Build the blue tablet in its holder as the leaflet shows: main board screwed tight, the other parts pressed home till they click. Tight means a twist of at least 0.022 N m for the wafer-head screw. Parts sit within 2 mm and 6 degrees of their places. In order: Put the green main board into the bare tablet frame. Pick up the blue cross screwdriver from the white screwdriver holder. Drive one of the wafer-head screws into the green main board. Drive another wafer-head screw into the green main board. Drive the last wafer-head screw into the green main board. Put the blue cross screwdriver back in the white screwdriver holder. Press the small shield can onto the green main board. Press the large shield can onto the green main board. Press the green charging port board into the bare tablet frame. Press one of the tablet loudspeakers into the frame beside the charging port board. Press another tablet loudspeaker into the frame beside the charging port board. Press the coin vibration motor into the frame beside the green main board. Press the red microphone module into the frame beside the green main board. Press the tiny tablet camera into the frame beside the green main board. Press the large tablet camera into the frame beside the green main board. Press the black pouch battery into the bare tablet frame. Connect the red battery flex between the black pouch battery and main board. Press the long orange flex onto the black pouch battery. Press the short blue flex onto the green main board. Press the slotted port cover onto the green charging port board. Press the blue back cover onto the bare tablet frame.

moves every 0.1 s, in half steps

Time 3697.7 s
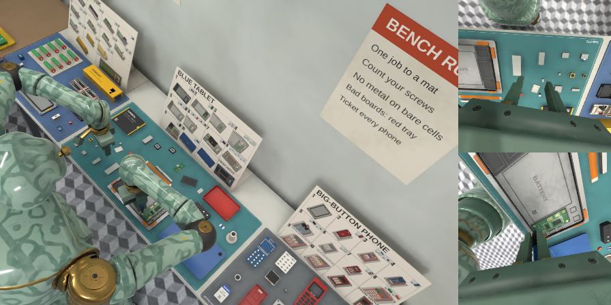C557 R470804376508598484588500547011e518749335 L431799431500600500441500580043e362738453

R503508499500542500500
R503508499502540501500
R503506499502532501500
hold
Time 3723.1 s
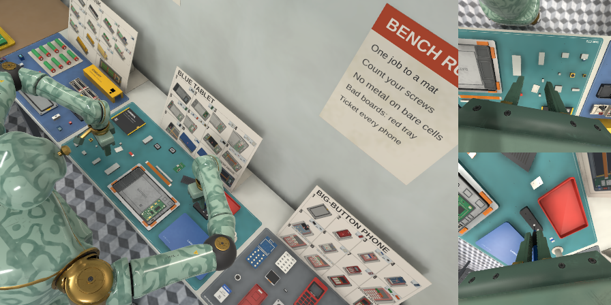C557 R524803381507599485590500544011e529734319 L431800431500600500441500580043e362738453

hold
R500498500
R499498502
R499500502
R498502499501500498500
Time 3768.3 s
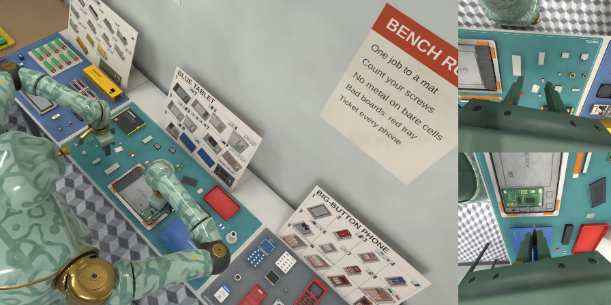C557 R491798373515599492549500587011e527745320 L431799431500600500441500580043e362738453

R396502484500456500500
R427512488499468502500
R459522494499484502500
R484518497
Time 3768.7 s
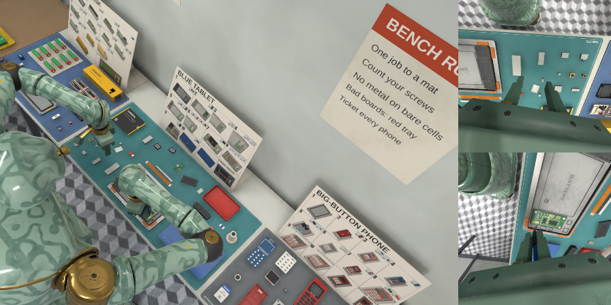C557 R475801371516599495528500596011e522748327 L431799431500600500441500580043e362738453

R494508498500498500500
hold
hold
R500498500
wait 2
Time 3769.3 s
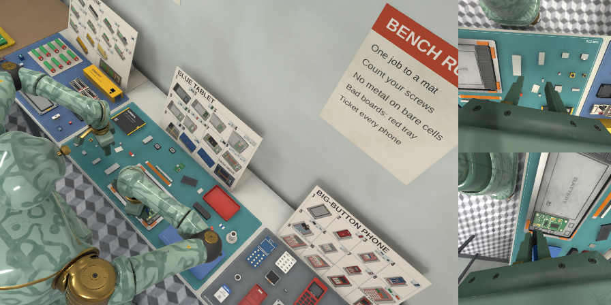C557 R474802370516599495527500596011e522749327 L431799431500600500441500580043e362738453

hold
hold
hold
hold
R500502500
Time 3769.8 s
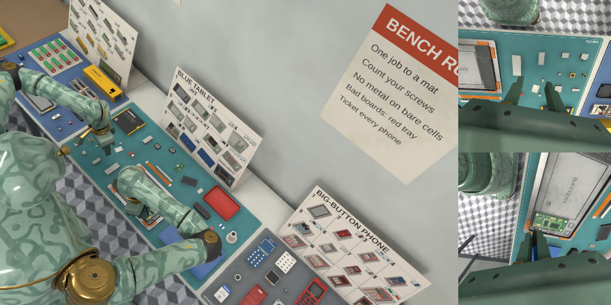C557 R474802370516599495527500596011e522749327 L431799431500600500441500580043e362738453

R500506500
R498506499
R499504497
hold
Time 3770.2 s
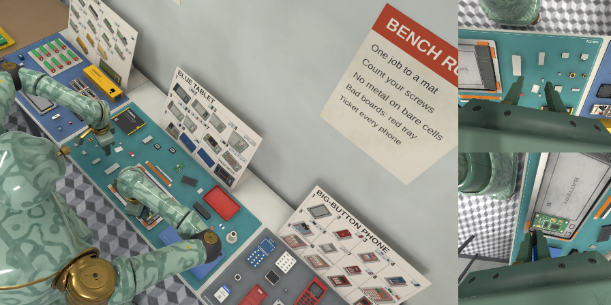C557 R474803370516599495527500596011e522750327 L431799431500600500441500580043e362738453

R500502500
hold
hold
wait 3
R500502500500548500500
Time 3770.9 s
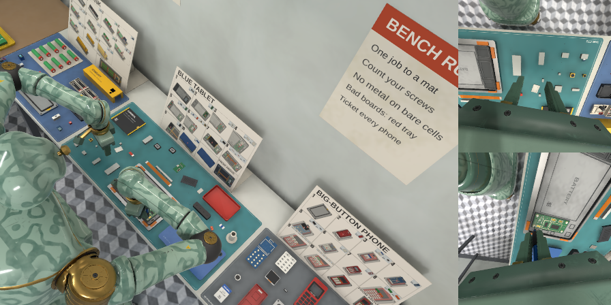C557 R474803370516599495527500596011e522750327 L431799431500600500441500580043e362738453

R501504503500594500500
R504504502500614500500
R504504502501616498500e506478501
R504504502501618498500
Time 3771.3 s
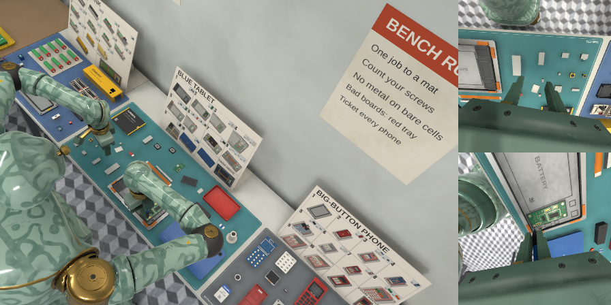C557 R475803371509598485585501553011e523744329 L431799431500600500441500580043e362738453

R504504500501618498500
R505504498502618501500
R505504498500618500500
R503504497501618498500
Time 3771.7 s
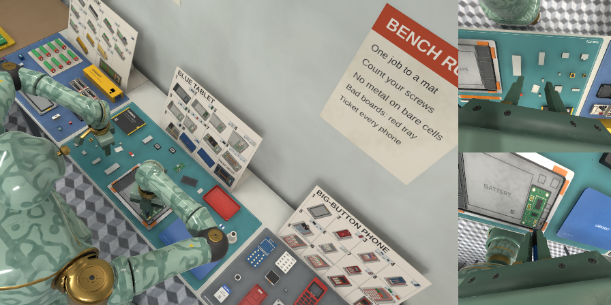C557 R476803371494598484596501471011e526740325 L431799431500600500441500580043e362738453

R502504494502616494500
R502504494504616495500
R501504494502618494500e513494469
R500504496501618494500
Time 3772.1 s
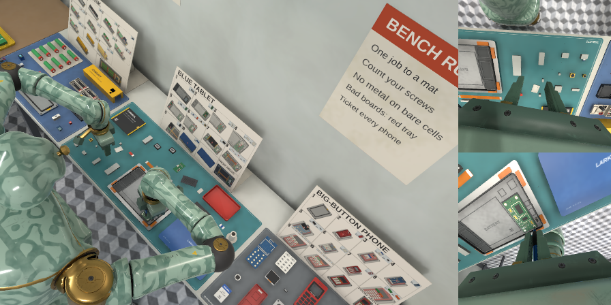C557 R476803370487599495541501409011e529737318 L431799431500600500441500580043e362738453

R500504496499616493500
R497504497499616493500
R497504497497618492500
R498504499496618494500
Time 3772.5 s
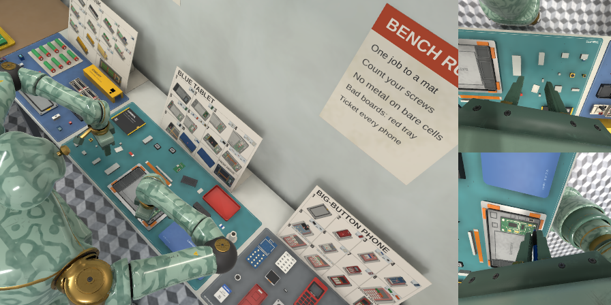C557 R475803370492600504459501409011e530733317 L431799431500600500441500580043e362738453

R498504499495616496500
R500504500493616497500
R500504500493618497500
R500504500492618499500e492486523
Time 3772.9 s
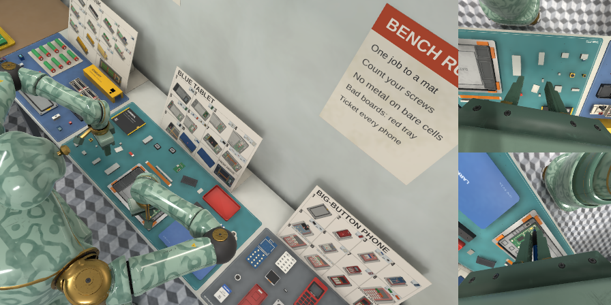C557 R475803370498600504408500460011e528728322 L431799431500600500441500580043e362738453

R500504500494618499500
R503504499495618502500
R501504498497616501500
R502504496499616502500
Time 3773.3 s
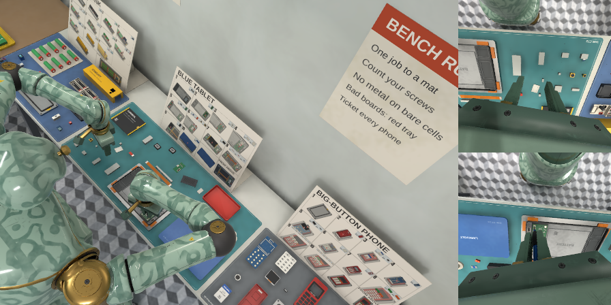C557 R476803371500600500410500543011e527724325 L431799431500600500441500580043e362738453

R502504496500618500500
R500504496500618500500
R500504496500610500500e499488502
R499504497500570500500
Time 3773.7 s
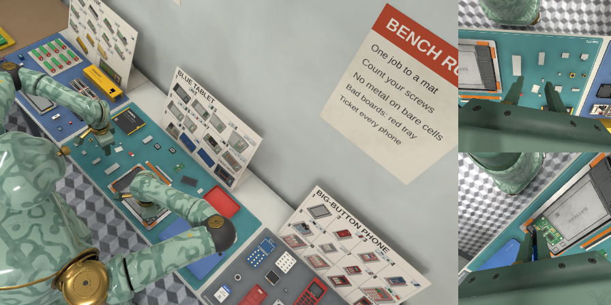C557 R476803370500600500480500598011e527720326 L431799431500600500441500580043e362738453

R501504498499528502500
hold
hold
R500498500
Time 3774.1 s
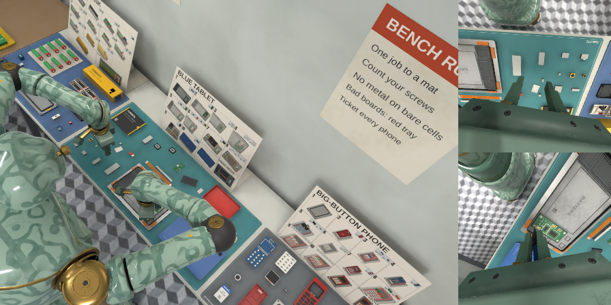C557 R476803370499600500492500600011e527720326 L431799431500600500441500580043e362738453

R498492499501492498500
R498492499501452498500
R499494502500410500500
R499498502499390502500
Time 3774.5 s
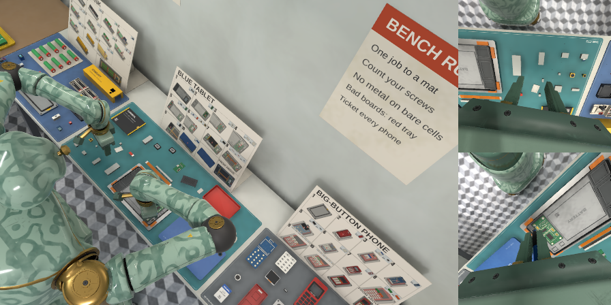C557 R476802370500600500470500595011e527721326 L431799431500600500441500580043e362738453

R497500501500386500500
R496500500501386498500
R496500500501386498500
R497500501500386500500e502526494
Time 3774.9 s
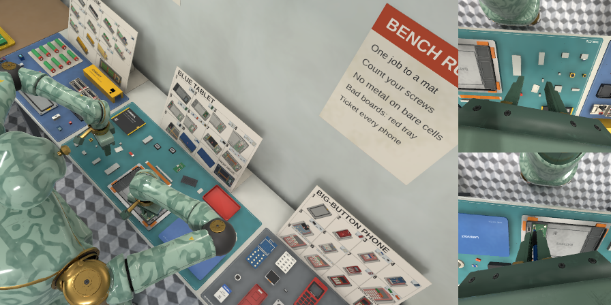C557 R475802371500600500405500532011e527724325 L431799431500600500441500580043e362738453

R498500499500384500500
R499498497500384500500
R497498497501384498500
R496500498501386498500
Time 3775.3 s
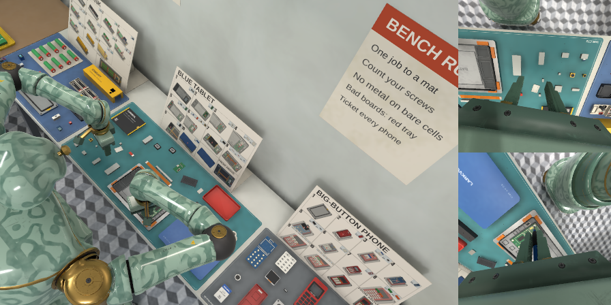C557 R475802370500600501413500451011e528729324 L431799431500600500441500580043e362738453

R498500499498386499500
R498500499498386499500
R497500497500384500500e499528491
R500500496502384501500
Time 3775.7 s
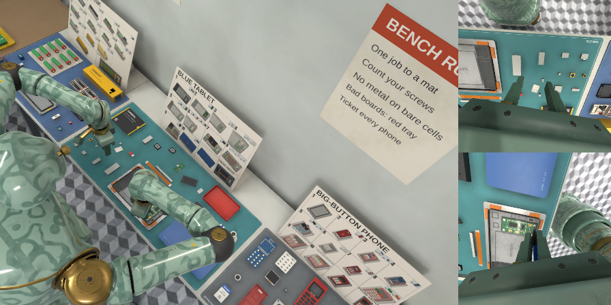C557 R475802370500600500478500402011e528734323 L431799431500600500441500580043e362738453

R500500496500384500500
R500500496501384498500
R501498498500386500500
R502500496500386500500
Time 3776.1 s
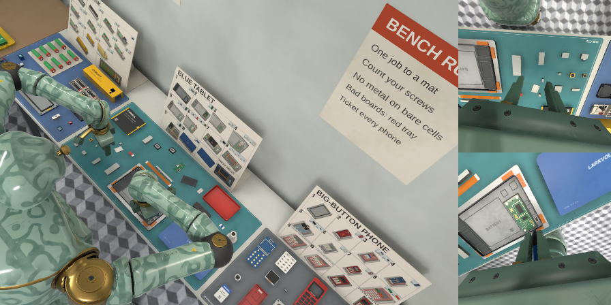C557 R475802370500600500550500413011e528738321 L431800431500600500441500580043e362738453

R502500496500386500500
R503500499500384500500
R503498499500384500500
R503500499500384500500e498528490
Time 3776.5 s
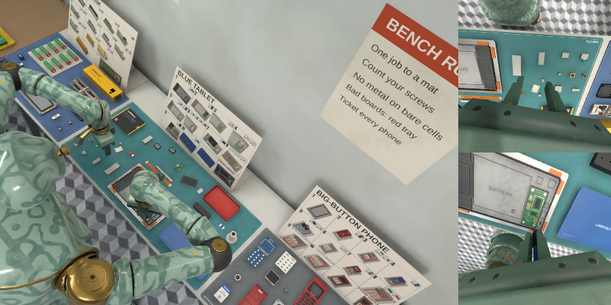C557 R475802369500600500598500479011e528742319 L431799431500600500441500580043e362738453

R502500501500384500500
R502500501500386500500
R502498501500388500500
R502498501500396500500
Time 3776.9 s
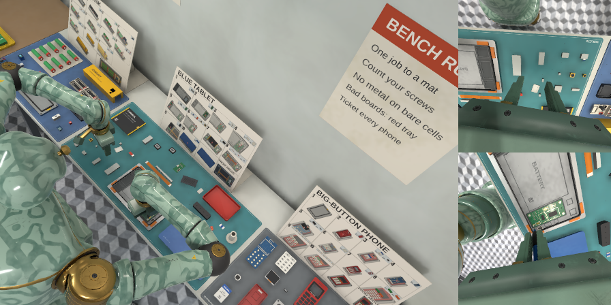C557 R476802370500600500575500567011e527747318 L431799431500600500441500580043e362738453

R502500501500410500500
R500500500500430500500
R500500500500452500500
R500498500500474500500
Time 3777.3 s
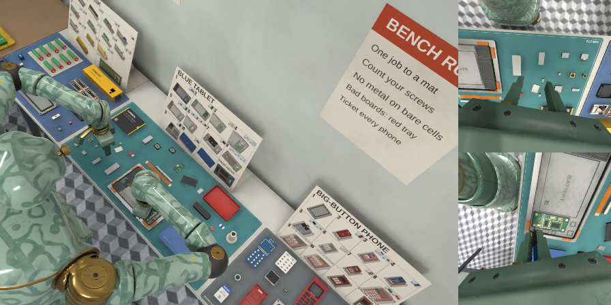C557 R476802370500600500531500595011e526749317 L431799431500600500441500580043e362738453

hold
hold
R498500499
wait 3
R500500500
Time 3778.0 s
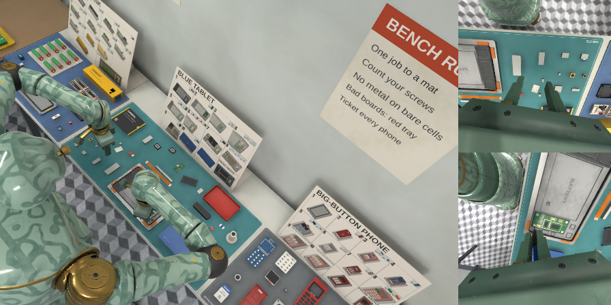C557 R476802370500600500527500596011e526750317 L431799431500600500441500580043e362738453

R500502500
R498504499
R498504499
hold
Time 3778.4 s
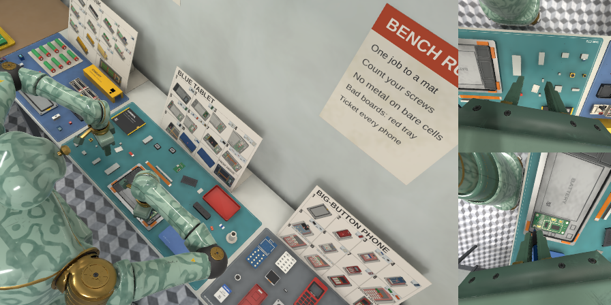C557 R476803370500600500527500596011e526750317 L431799431500600500441500580043e362738453

hold
R500500500
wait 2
R501500498
R501500498502500501500
R501502498
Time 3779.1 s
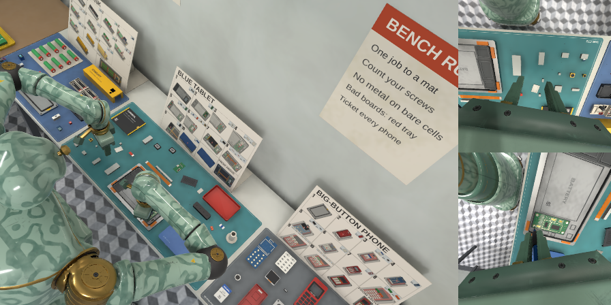C557 R476803370499600501527500596011e526750317 L431799431500600500441500580043e362738453

R501502498
hold
hold
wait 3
R499504497498546499500
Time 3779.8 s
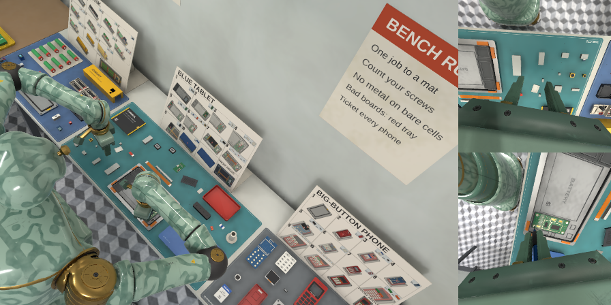C557 R476803370499600501530500595011e526751316 L431799431500600500441500580043e362738453

R499504497498594499500
R498504495500616500500e503486503
R497504497500616500500
R497504497500618500500
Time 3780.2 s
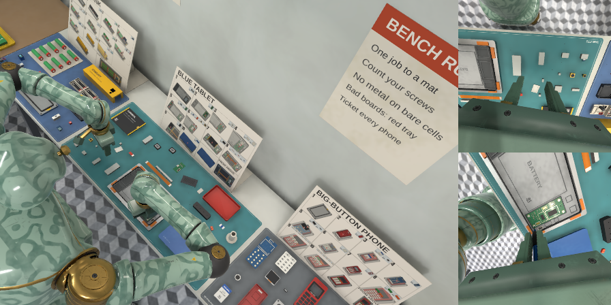C557 R476803369499600501590500544011e527747317 L431799431500600500441500580043e362738453

R496504498498618499500
R496504500498618499500
R498504499500618500500e502486505
R498504499502618501500
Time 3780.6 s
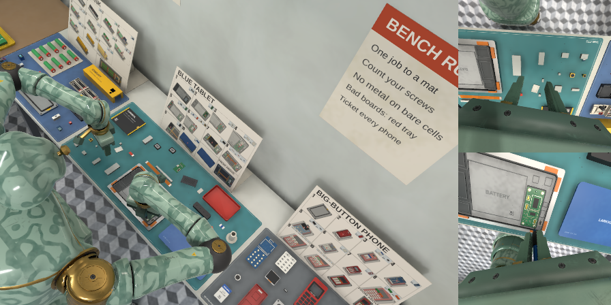C557 R475803369500600501592500461011e528743319 L431799431500600500441500580043e362738453

R497504501500618500500
R497504501498618499500
R499504502500618500500
R499504502500616500500
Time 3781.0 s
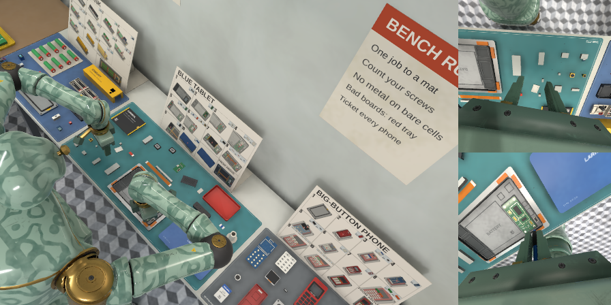C557 R474803370500600501532501405011e528738321 L431799431500600500441500580043e362738453

R501504503499616502500e499490506
R501504503500618500500
R502504501500618500500
R502504501500618500500
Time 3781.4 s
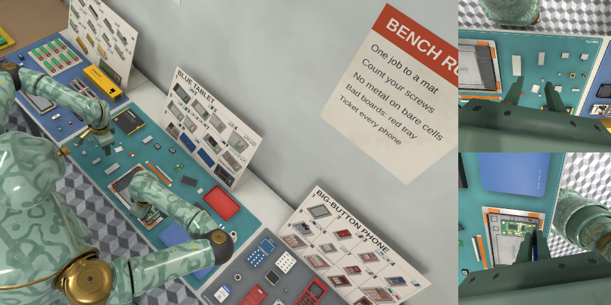C557 R475803370500600501460501409011e528735322 L431799431500600500441500580043e362738453

R502504501500618500500
R502504501498618499500
R504504502497618501500e498490506
R504504500499618502500
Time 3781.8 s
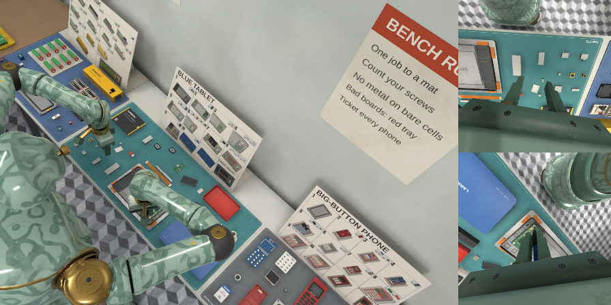C557 R475803371499600500402499480011e528731324 L431799431500600500441500580043e362738453

R503504499500618500500
R503504497500618500500
R503504497500616500500
R502502496500616500500
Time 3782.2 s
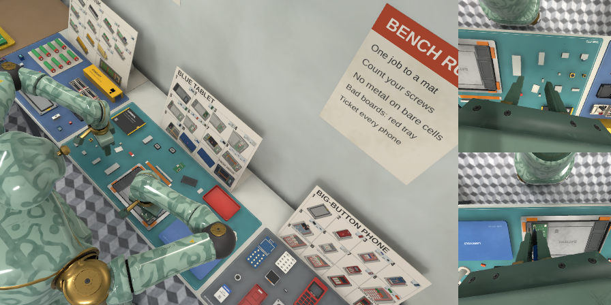C557 R476804371499600501414499552011e528727324 L431799431500600500441500580043e362738453

R502502496498618499500
R500502496500618500500
R500502496500610500500e499490502
R501502498499570502500
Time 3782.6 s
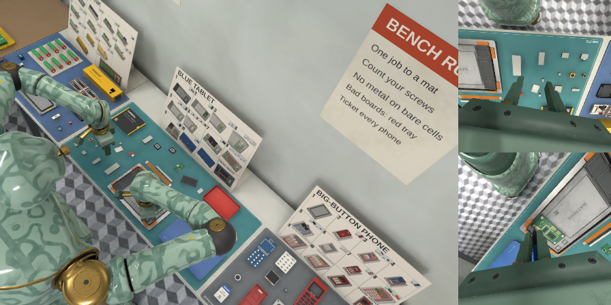C557 R476804370500600501480499598011e527723325 L431799431500600500441500580043e362738453

R501502498499528502500
hold
hold
R500498500
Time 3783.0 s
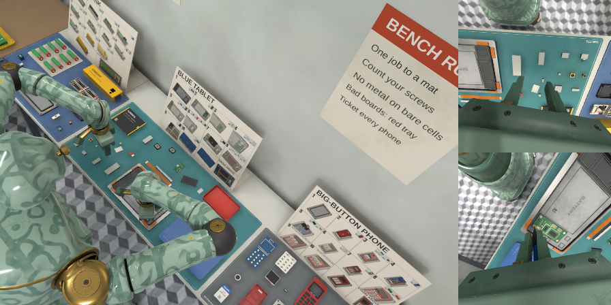C557 R476804370499600501492499600011e527723325 L431799431500600500441500580043e362738453

R500494500500492500500
R499492502500454500500
R499496502500412500500
R497498501501390498500
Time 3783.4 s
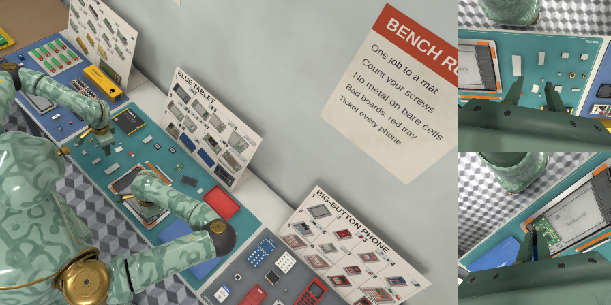C557 R476803370499600500452499588011e528724325 L431799431500600500441500580043e362738453

R497500501501386498500
R497500501500384500500
R497500501498384499500
R496498498501386498500
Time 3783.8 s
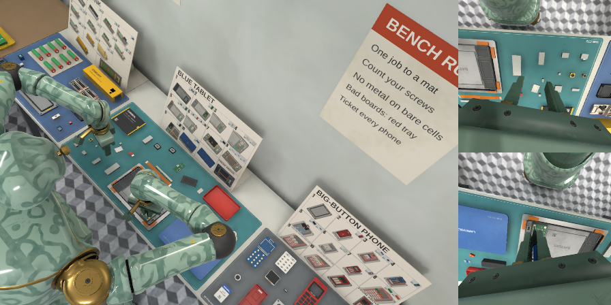C557 R476803371500600500403500522011e528727324 L431799431500600500441500580043e362738453

R496498500501386498500e502524494
R498500499500384500500
R496500498498384499500
R497500497501384498500
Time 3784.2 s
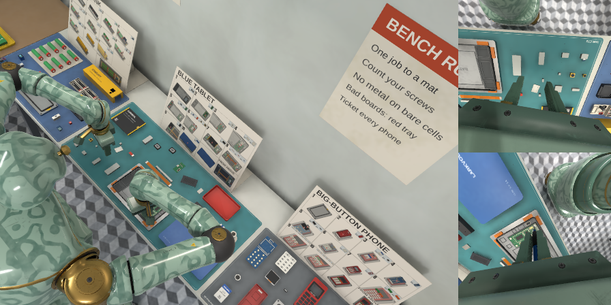C557 R475803371500600500418500442011e528732323 L431799431500600500441500580043e362738453

R494500498501386498500
R497500497500386500500
R500498496500384500500
R500498496500384500500
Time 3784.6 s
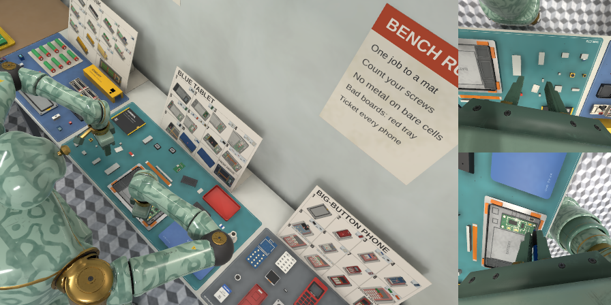C557 R475803370500600500489500401011e528735322 L431799431500600500441500580043e362738453

R502500496500384500500e499526491
R501500498500386500500
R502500496501386498500
R502500496501384498500
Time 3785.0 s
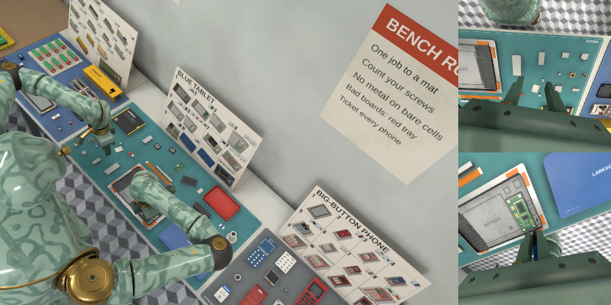C557 R475803369500600500566500425011e528740320 L431799431500600500441500580043e362738453

R501500498500384500500
R501500498500386500500
R504498500500386500500e496526490
R503500499500384500500
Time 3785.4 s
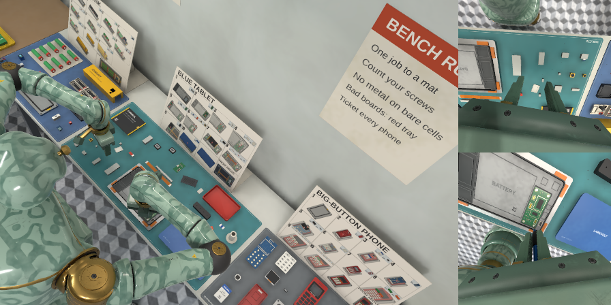C557 R476803369500600500600500500011e527745318 L431799431500600500441500580043e362738453

R503500499500384500500
R502500501500384500500
R502498501500388500500
R502500501500398500500
